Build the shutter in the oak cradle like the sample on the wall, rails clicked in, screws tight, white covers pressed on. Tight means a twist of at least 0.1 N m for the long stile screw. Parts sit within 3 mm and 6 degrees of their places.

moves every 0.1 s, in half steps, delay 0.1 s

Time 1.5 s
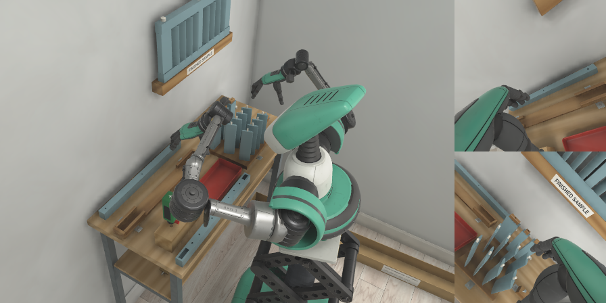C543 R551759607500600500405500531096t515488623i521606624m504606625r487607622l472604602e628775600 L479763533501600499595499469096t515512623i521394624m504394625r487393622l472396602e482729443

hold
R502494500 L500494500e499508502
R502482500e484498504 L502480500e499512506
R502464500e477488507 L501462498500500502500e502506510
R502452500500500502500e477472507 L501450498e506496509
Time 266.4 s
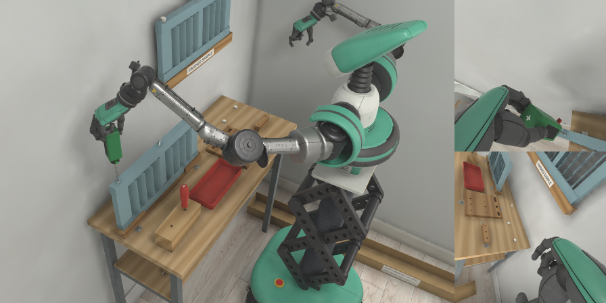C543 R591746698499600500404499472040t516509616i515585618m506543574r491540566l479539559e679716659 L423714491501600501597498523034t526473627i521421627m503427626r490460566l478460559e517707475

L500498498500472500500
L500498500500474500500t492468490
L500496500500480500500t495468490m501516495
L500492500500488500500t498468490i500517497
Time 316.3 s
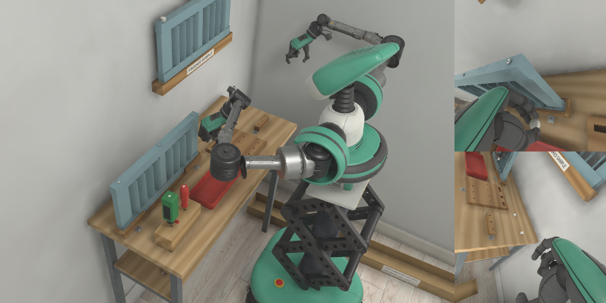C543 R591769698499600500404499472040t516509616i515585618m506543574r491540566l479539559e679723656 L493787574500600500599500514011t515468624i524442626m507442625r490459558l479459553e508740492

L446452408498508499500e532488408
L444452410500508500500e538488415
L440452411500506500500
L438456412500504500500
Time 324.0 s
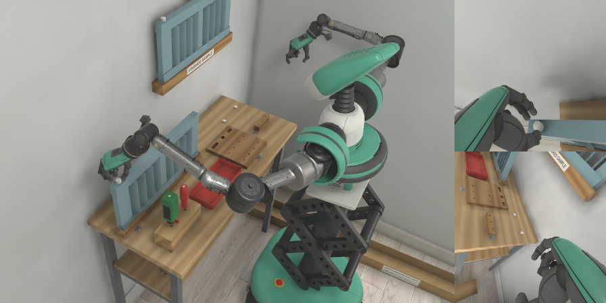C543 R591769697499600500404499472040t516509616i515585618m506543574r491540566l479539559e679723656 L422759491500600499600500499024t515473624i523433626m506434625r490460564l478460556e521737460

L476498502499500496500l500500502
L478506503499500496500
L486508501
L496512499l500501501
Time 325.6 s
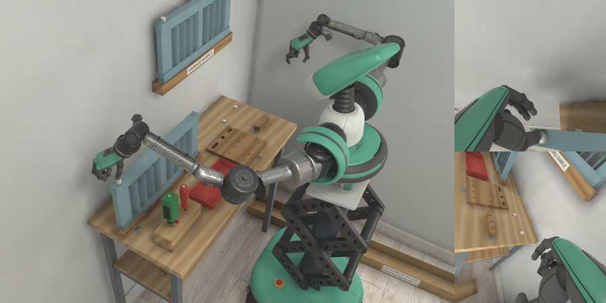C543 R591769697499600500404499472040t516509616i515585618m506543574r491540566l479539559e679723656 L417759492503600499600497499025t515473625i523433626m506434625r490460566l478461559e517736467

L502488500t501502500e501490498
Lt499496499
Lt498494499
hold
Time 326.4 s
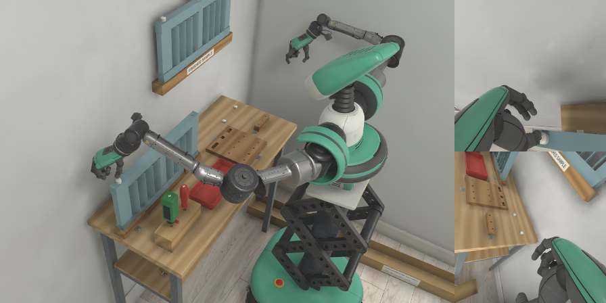C543 R591769697499600500404499472040t516509616i515585618m506543574r491540566l479539559e679723656 L417758492502600499600498499024t515473624i523433626m506434625r490460566l478461559e517734467

L508468517500504500500
L516470541500506500500m500498500
L524482568500508500500
L531498587500508500500
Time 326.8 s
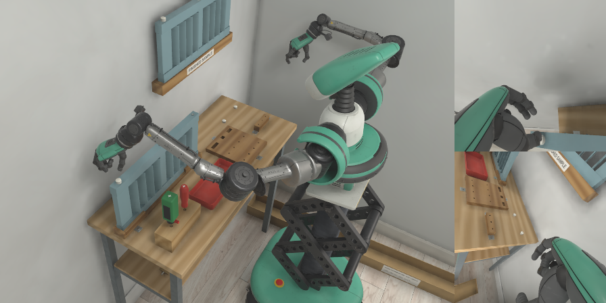C543 R591769697499600500404499472040t516509616i515585618m506543574r491540566l479539559e679723656 L419753497502600499600498497028t515475624i523432626m506432625r490460566l478461559e517733467

L535510599500508500500
L538520602500508500500e494502508
L538524602502510500500
L538528600502508500500
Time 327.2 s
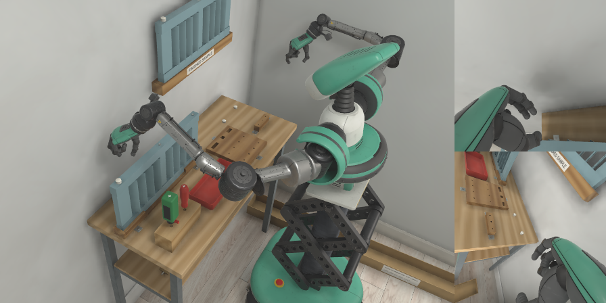C543 R591769697499600500404499472040t516509616i515585618m506543574r491540566l479539559e679723656 L427756518501600499600498491028t515475624i523432626m506432625r490460566l478461559e516734469

L536530600500508500500
L536532600500508500500
L537534598500508500500
L539534598500508500500e487502532
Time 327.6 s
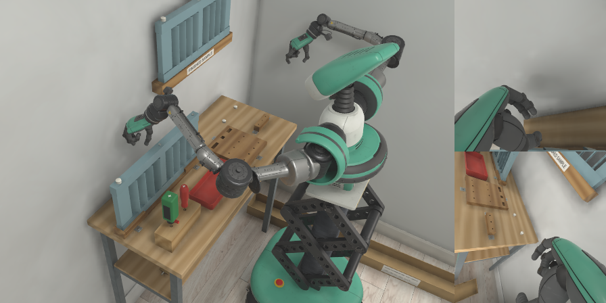C543 R591769698499600500404499472040t516509616i515585618m506543574r491540566l479539559e679723655 L435762539501600499599499485028t515475624i523432626m506432625r490460566l478461559e514736473

L539534598501508498500e484502539
L539534598502508500500e485504541
L541540597500508500500e484512547
L541534597500508500500e485506551
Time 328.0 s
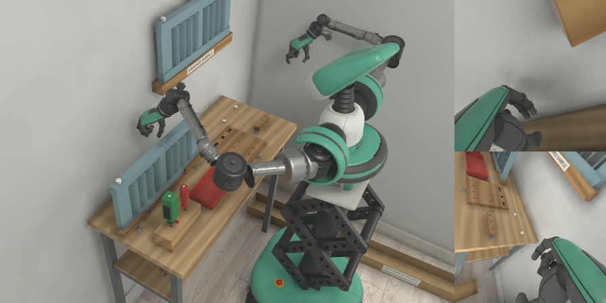C543 R591769697499600500404499472040t516509616i515585618m506543574r491540566l479539559e678723656 L443770559501600499598498479028t515475624i523432626m506432625r490460566l478461559e510737481

L545534596502508500500
L547534594500506500500
L547532594500506500500
L549532593500508500500
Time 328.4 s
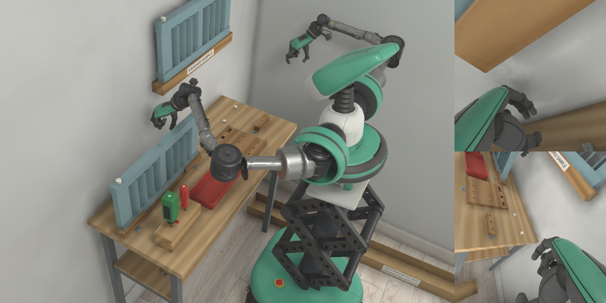C543 R591769697499600500404499472040t516509616i515585618m506543574r491540566l479539559e679723656 L453777579501600499597498474028t515475624i523432626m506432625r490460566l478461559e508739492

L553532592502508500500e496506563
L554530592502508500500e499504564
L556528592500508502500e502506569
L558530589500508500500e506512568
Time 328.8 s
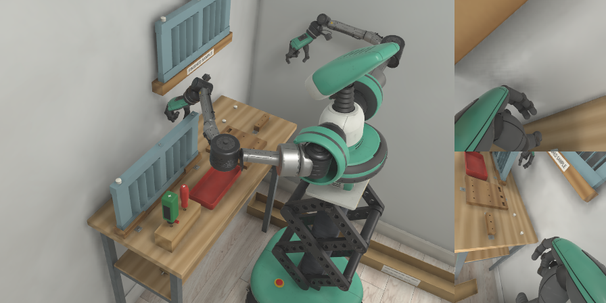C543 R591769697499600500404499472040t516509616i515585618m506543574r491540566l479539559e679723656 L464783598502600499595498469028t515475624i523432626m506432625r490460566l478461559e507740505

L562528588500508500500e510510570
L563532586500508500500e514512567
L565532583500508502500e516514568
L566534581502508500500e520514567
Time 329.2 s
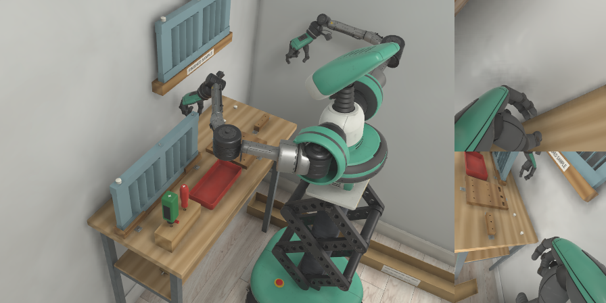C543 R591769698499600500404499472040t516509616i515585618m506543574r491540566l479539559e679723656 L477790616501600499593498463028t515475624i523432626m506432625r490460566l478461559e509743520

L568536579502508500500e524516568
L570538578500508500500e530516567
L571542576500508500500e534518566
L573544573500508500500
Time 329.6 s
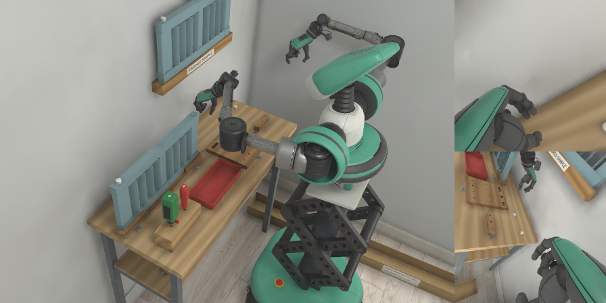C543 R591769697499600500404499472040t516509616i515585618m506543574r491540566l479539559e679723656 L491798633501600499591498458028t515475624i523432626m506432625r490460566l478461559e514746535

L570548570502508501500
L566556565502508501500
L560560556500508500500
L542554537500508500500
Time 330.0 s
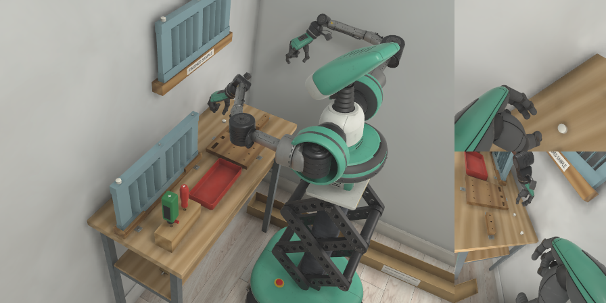C543 R591769698499600500404499472040t516509616i515585618m506543574r491540566l479539559e679723656 L505809647501600499588499453028t515475624i523432626m506432625r490460566l478461559e523751548

L521540520
L505528505
L502516501
hold
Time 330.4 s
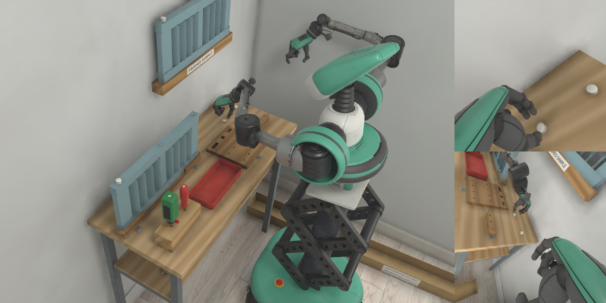C543 R591769698499600500404499472040t516509616i515585618m506543574r491540566l479539559e679723656 L510816651501600499587499450028t515475624i523432626m506432625r490460566l478461559e528756554

L500500498500502500500
hold
hold
L502512500
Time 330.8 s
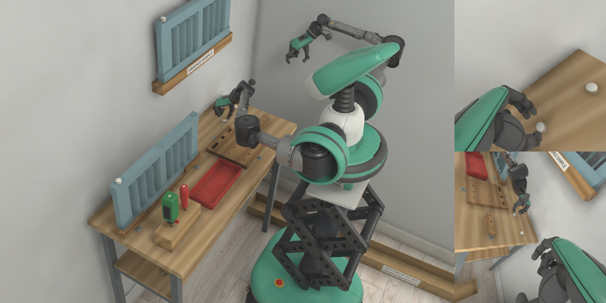C543 R591769698499600500404499472040t516509616i515585618m506543574r491540566l479539559e679723656 L510817651501600499586499450028t515475624i523432626m506432625r490460566l478461559e528756553

L502524500502500501500
L504528499
L501524498e504522499
L500518498
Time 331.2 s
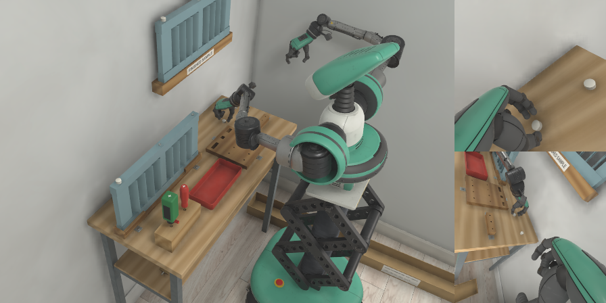C543 R591769698499600500404499472040t516509616i515585618m506543574r491540566l479539559e679723656 L510821651500600500586500449028t515475624i523432626m506432625r490460566l478461559e529758553

L500512500
L500506500
hold
hold
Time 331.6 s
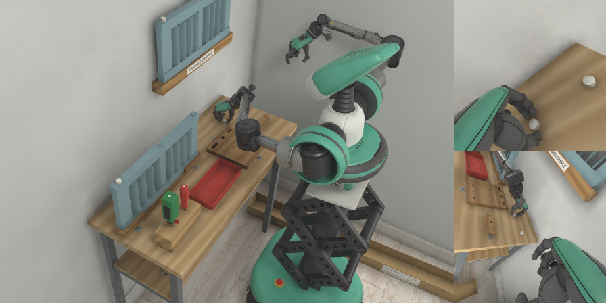C543 R591769697499600500404499472040t516509616i515585618m506543574r491540566l479539559e679723656 L510823651500600500586500449028t515475624i523432626m506432625r490460566l478461559e529761553

Li500499499
Lt501497500i500504500m500503500
L500502500t501495500i500505500m500505500
Li500505500m500505500
Lt500494500i500506500m500505500
Lt500495500i500506500m500505500
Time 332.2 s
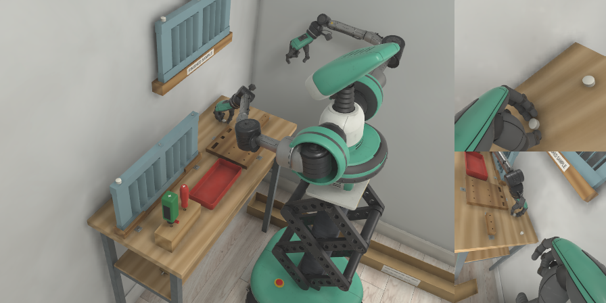C543 R591769697499600500404499472040t516509616i515585618m506543574r491540566l479539559e679723656 L510823651500600500586500449021t515472625i523437626m506436626r490460566l478461559e529761553

Lt500494500i500506500m500505500
Lt500493500i500506500m500506500
Lt500497499i500506499m500506499
Lt501494498i500502499m500502499
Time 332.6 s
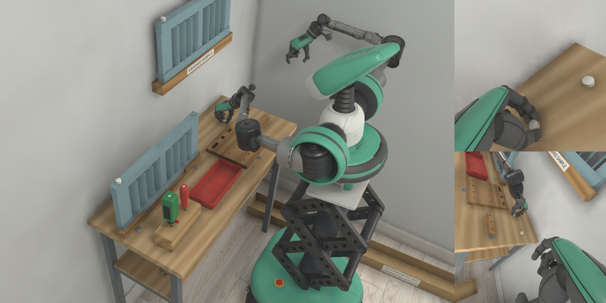C543 R591769697499600500404499472040t516509616i515585618m506543574r491540566l479539559e679723656 L510823651500600500586500449012t515470626i524443626m506441626r490460566l478461559e529761553

Lt501489497i499503499m500503498r500500498l501500498
Li499502499m500502498r500500497
Lt501489497i499503498m500503498r500500497l501499497
Li499504498m500504498r500500497
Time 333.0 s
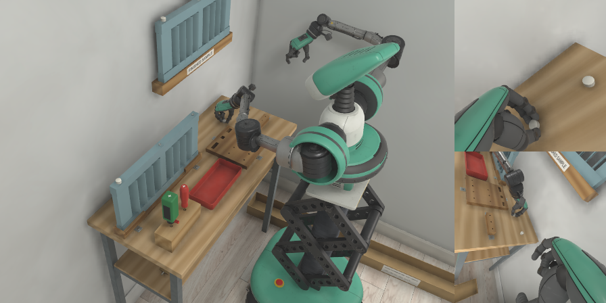C543 R591769697499600500404499472040t516509616i515585618m506543574r491540566l479539559e679723656 L510823651500600500586500449011t515469625i524444626m506442626r490460564l479461558e529761553

Lr500500497l500500498
Lr500500497l500500498
hold
Lr500499497l500499498
L498498499
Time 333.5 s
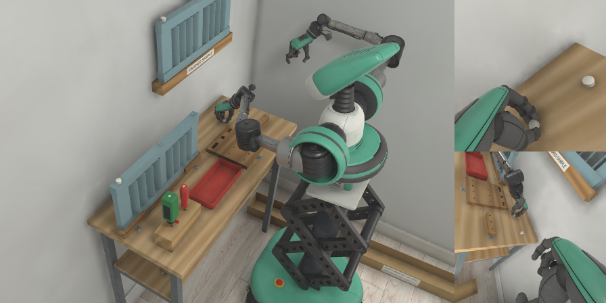C543 R591769697499600500404499472040t516509616i515585618m506543574r491540566l479539559e679723656 L510823651500600500586500449011t515468625i524444625m506442625r490460560l479460554e529761553

L495482497
L490460492
L474440475r500499499l500499499
L457428457
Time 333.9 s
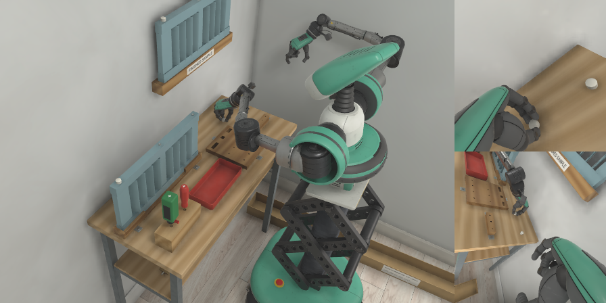C543 R591769698499600500404499472040t516509616i515585618m506543574r491540566l479539559e679723656 L509820650500600500586500450010t515468625i524444625m506442625r490459558l478460553e528759552

L441426442e448462444
L438428437
L435434431498500500500
L434438427
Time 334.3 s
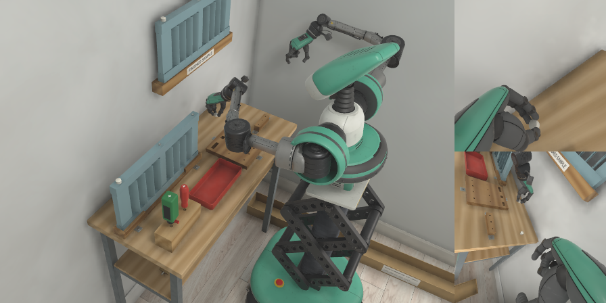C543 R591769697499600500404499472040t516509616i515585618m506543574r491540566l479539559e679723656 L498805639500600500586500450010t515468625i524444625m506442625r490458557l478459552e518752541

L433444423
L432450421
L431456418e476478425
L433460415e480478425
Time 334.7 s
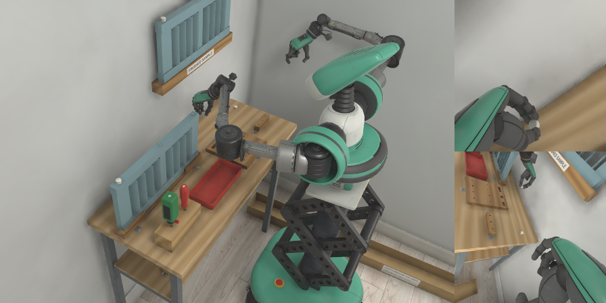C543 R591769698499600500404499472040t516509616i515585618m506543574r491540566l479539559e679723656 L484793624500600500586500450010t515468625i524444625m506442625r490458557l478459552e511748526

L432466413e486484421
L432470411
L434468411
L435470408
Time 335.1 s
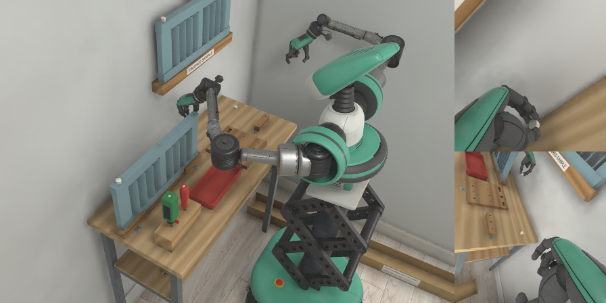C543 R591769698499600500404499472040t516509616i515585618m506543574r491540566l479539559e679723656 L470786606500600500586500450010t515468625i524444625m506442625r490458557l478459552e507745510

L439468407
L443464407e505484433
L451458405
L457454405498500500500
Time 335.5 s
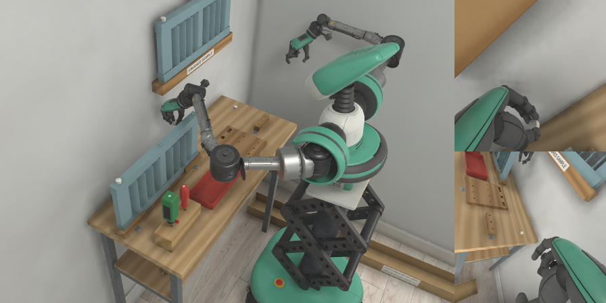C543 R591769698499600500404499472040t516509616i515585618m506543574r491540566l479539559e679723656 L457779587500600500586500450010t515468625i524444625m506442625r490458557l478459552e507743495

L467448405
L476442405
L486436405
L492434405
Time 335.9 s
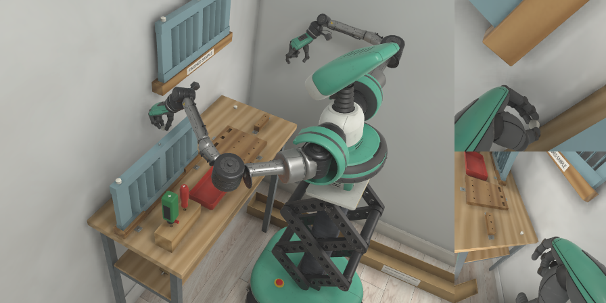C543 R591769698499600500404499472040t516509616i515585618m506543574r491540566l479539559e679723656 L449769567500600499586500450010t515468625i524444625m506442625r490458557l478459552e510740482

L500436405e526480443
L505442408e528480444
L508462422
L509486440
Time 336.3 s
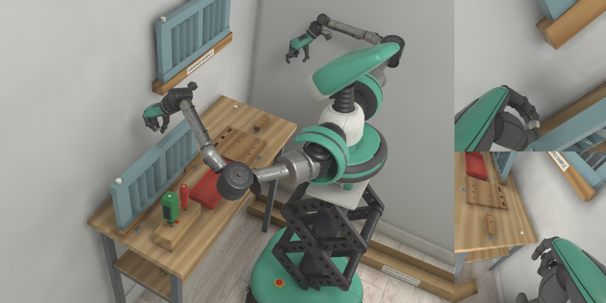C543 R591769698499600500404499472040t516509616i515585618m506543574r491540566l479539559e679723656 L449755548500600499586500450010t515468625i524444625m506442625r490458557l478459552e515737470

L504508464
L502522483
L501522496
L500514498
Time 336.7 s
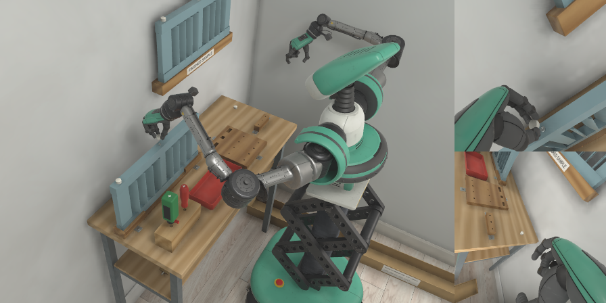C543 R591769697499600500404499472040t516509616i515585618m506543574r491540566l479539559e679723656 L450756539500600499586499450010t515468625i524444625m506442625r490458557l478459552e519738464

L500508500
hold
hold
hold
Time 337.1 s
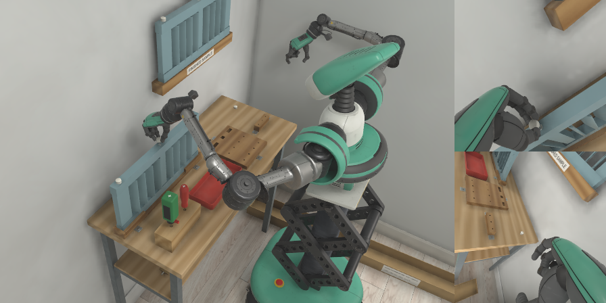C543 R591769697499600500404499472040t516509616i515585618m506543574r491540566l479539559e679723656 L450758539500600499586499450010t515468625i524444625m506442625r490458557l478459552e519738463

L500506502499498502500
L502512501495498503500
L502514501
L502512500496500501500
L500510500
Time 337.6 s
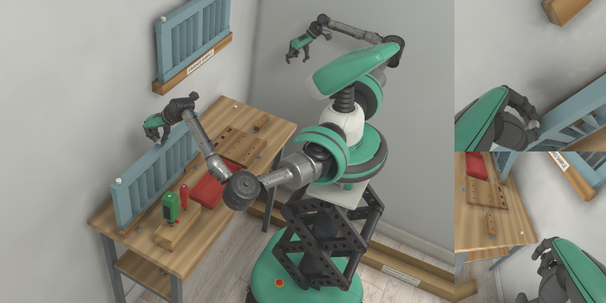C543 R591769698499600500404499472040t516509616i515585618m506543574r491540566l479539559e679723656 L450760539499600496587499451010t515468625i524444625m506442625r490458557l478459552e519739463

L500506500
L500504500
L500504500
L500506500
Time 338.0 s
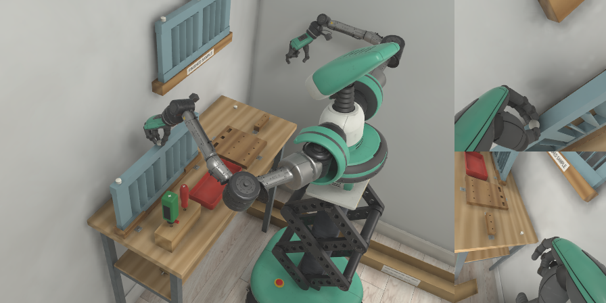C543 R591769698499600500404499472040t516509616i515585618m506543574r491540566l479539559e679723656 L450762539499600496587499450010t515468625i524444625m506442625r490458557l478459552e519739463

Lt500491498m499506498
hold
L500504500
hold
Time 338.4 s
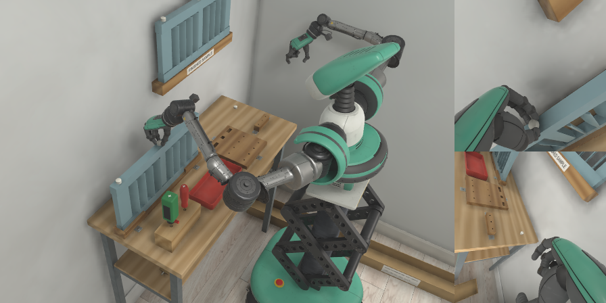C543 R591769698499600500404499472040t516509616i515585618m506543574r491540566l479539559e679723656 L450762539498600496587499450010t514468625i524444625m506442626r490458557l478459552e519739463

L500504500500500500500
hold
L500496498
L500490498
L500486500
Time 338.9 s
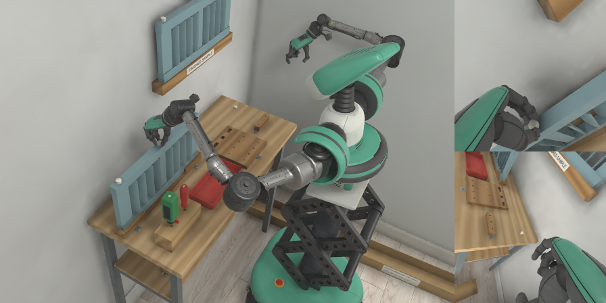C543 R591769697499600500404499472040t516509616i515585618m506543574r491540566l479539559e679723656 L450762539498600496587499450010t514468625i524444625m506442626r490458557l478459552e519739463

L500484500
L502488500
L502492500
hold
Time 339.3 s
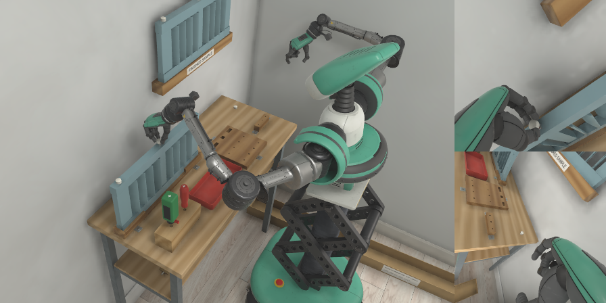C543 R591769698499600500404499472040t516509616i515585618m506543574r491540566l479539559e679723656 L450759539498600496587499451010t514468625i524444625m506442626r490458557l478459552e519738463

hold
hold
L500504502498500500500
L500508502496500501500
L500510502496500501500
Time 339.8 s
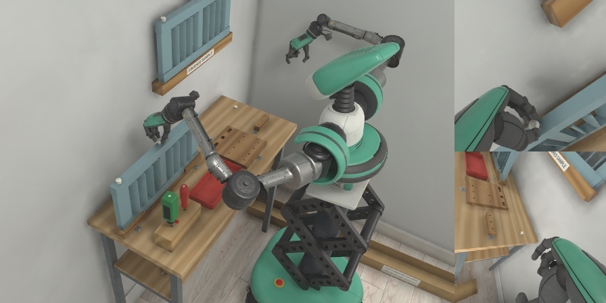C543 R591769697499600500404499472040t516509616i515585618m506543574r491540566l479539559e679723656 L450759539498600495587499451010t514468625i524444625m506442626r490458557l478459552e519738464

L500510502
L500508500
L500506498
L500506498
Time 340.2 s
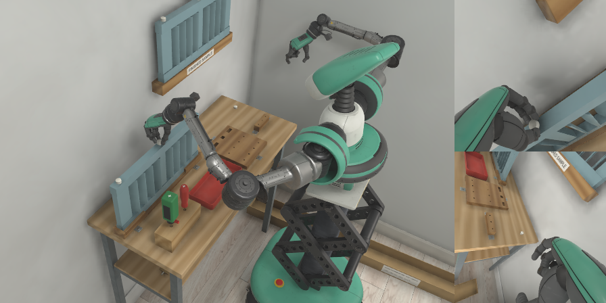C543 R591769698499600500404499472040t516509616i515585618m506543574r491540566l479539559e679723656 L450761539498600494587499450010t514468625i524444625m506442626r490458557l478459552e518739464

L500506500
L500506500
hold
L500506500
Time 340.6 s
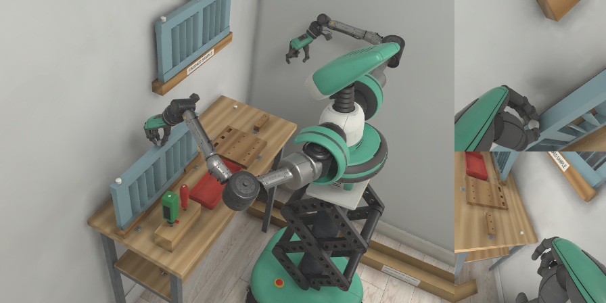C543 R591769697499600500404499472040t516509616i515585618m506543574r491540566l479539559e679723656 L450762539498600494587499450010t514468625i524444625m506442626r490458557l478459552e519739464

hold
hold
hold
L500496500
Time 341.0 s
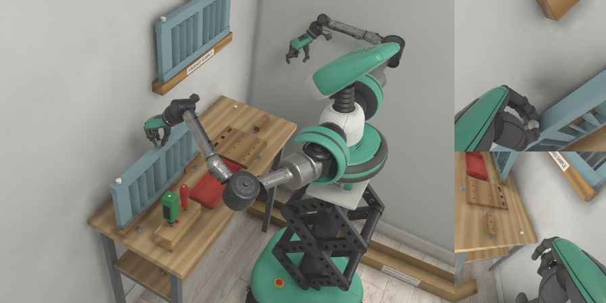C543 R591769697499600500404499472040t516509616i515585618m506543574r491540566l479539559e679723656 L450762539498600494587499451010t514468625i524444625m506442626r490458557l478459552e519739463

L500488500
L500486500
L500486500
L500488500t502490498i499503499m500506497
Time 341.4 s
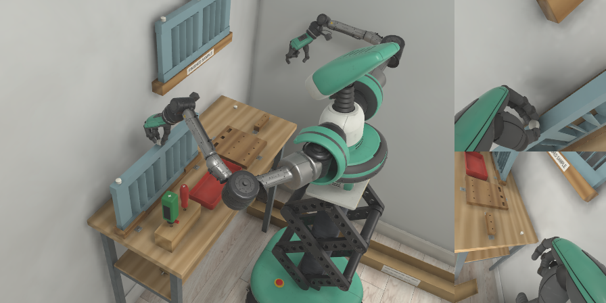C543 R591769698499600500404499472040t516509616i515585618m506543574r491540566l479539559e679723656 L450760539498600494587498451010t514468625i524444625m506442626r490458557l478459552e518739464

L500490500
hold
hold
hold
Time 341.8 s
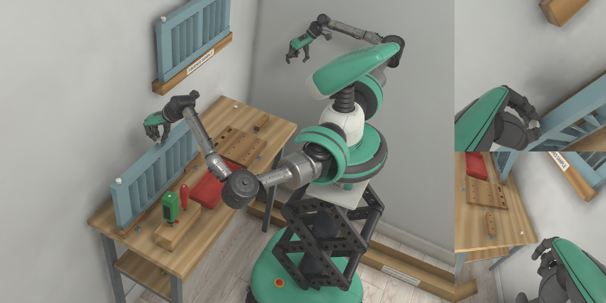C543 R591769698499600500404499472040t516509616i515585618m506543574r491540566l479539559e679723656 L450759539498600494587499450010t515468625i523444625m506442625r490458557l478459552e518738464

L500504498500500498500
L500510498499500496500
L500512498499500496500
L500510498501500496500
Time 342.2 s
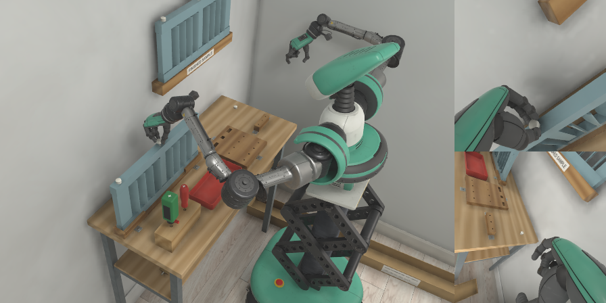C543 R591769698499600500404499472040t516509616i515585618m506543574r491540566l479539559e679723656 L450760539500600493587497450010t515468625i523444625m506442625r490458557l478459552e518739465

L500508500t499490497
L500506500
L500506500
L500506500
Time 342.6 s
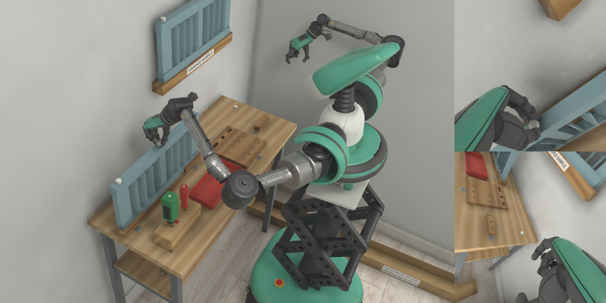C543 R591769697499600500404499472040t516509616i515585618m506543574r491540566l479539559e679723656 L450762539501600494587496450010t515468625i523444625m506442625r490458557l478459552e518739465

L500506500
L500506500
hold
L500506500
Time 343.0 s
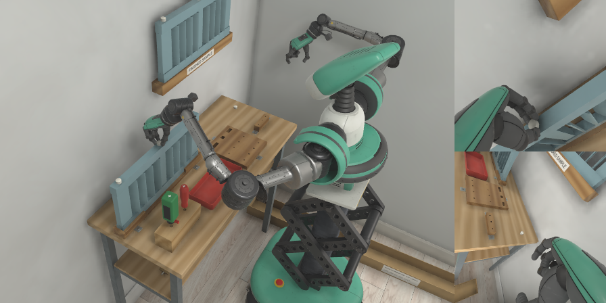C543 R591769697499600500404499472040t516509616i515585618m506543574r491540566l479539559e679723656 L450762539501600494587496450010t514468625i523444625m506442625r490458557l478459552e518739464

hold
hold
L500498500
L500490500
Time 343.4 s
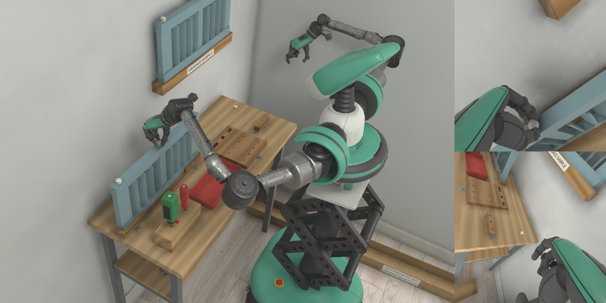C543 R591769697499600500404499472040t516509616i515585618m506543574r491540566l479539559e679723656 L450762539501600494587496450010t514468625i523444625m506442625r490458557l478459552e518739464

L500486500
L500484500
L502488500
L500492500
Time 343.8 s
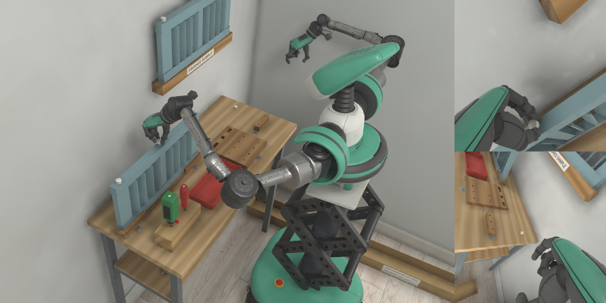C543 R591769698499600500404499472040t516509616i515585618m506543574r491540566l479539559e679723656 L450760539501600494587496450010t514468625i523444625m506442625r490458557l478459552e518739465

L500496500
hold
L500498500
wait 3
L502504500499500502500
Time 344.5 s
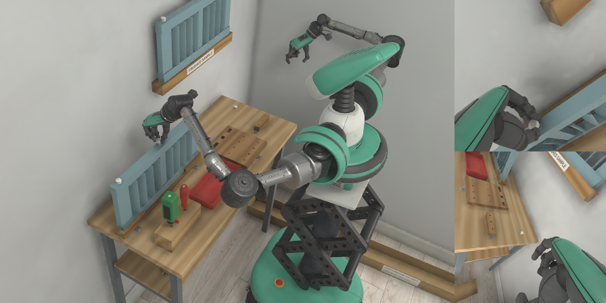C543 R591769698499600500404499472040t516509616i515585618m506543574r491540566l479539559e679723656 L450759539501600494587496450010t514468625i523444625m506442625r490458557l478459552e518738465

L502510501
L502512501499500502500
L500510500
L500508498
